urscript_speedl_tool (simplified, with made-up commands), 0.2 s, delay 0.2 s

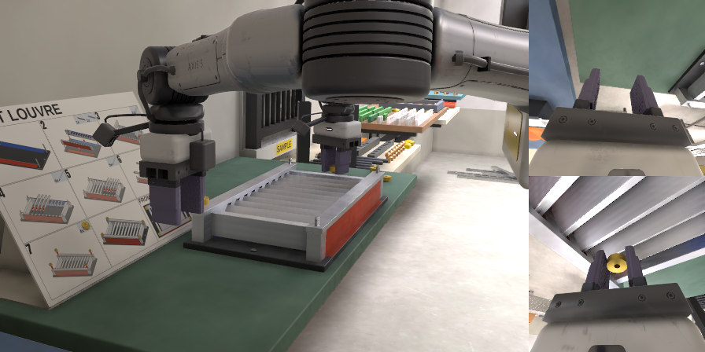R 160 265 1248, 0 100 1, -71 -1 71, 27. L -109 215 732, 0 100 0, 40 0 92, 48. Base. Camera 365, 0 23 97, 100 -2 0

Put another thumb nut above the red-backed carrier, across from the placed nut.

right: speedl(in_tool([0.204, -0.134, -0.029, 0.00, 0.00, 0.00]), a=5)
right: rq_move(205)
left: speedl(in_tool([0.000, 0.000, 0.000, 0.00, 0.00, 0.00]), a=5)
left: rq_move(126)
set_base([0.000, 0.000, 0.00])
